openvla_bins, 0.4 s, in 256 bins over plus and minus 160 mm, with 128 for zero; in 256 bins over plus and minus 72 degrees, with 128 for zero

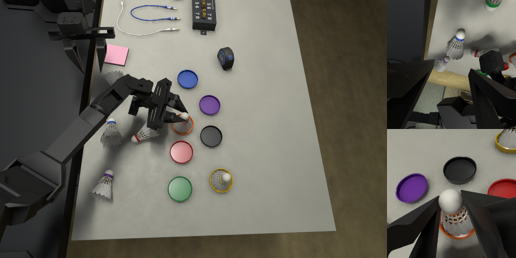R -32 -39 710, 68 36 63, -14 92 -37, 25. L -277 -163 628, 1 87 49, 98 -11 18, 42. Camera 737, 13 -32 -94

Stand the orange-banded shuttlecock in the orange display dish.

128 129 130 128 128 128 162 128 128 128 128 128 128 161
